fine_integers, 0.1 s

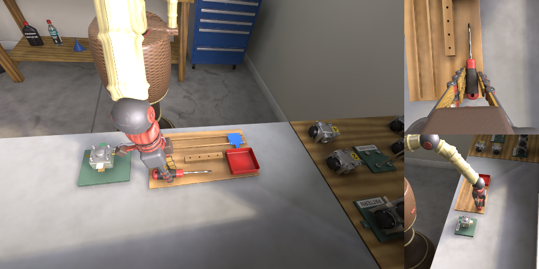R 664 170 37, -1 25 -97, 100 6 1, 31. Camera 952 172 601, -61 17 -77, 12 98 13
66440,17040,3741,-20212,-21456,-2707,3084

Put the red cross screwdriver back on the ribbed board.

66412,17024,3734,-20202,-21444,-2721,5203
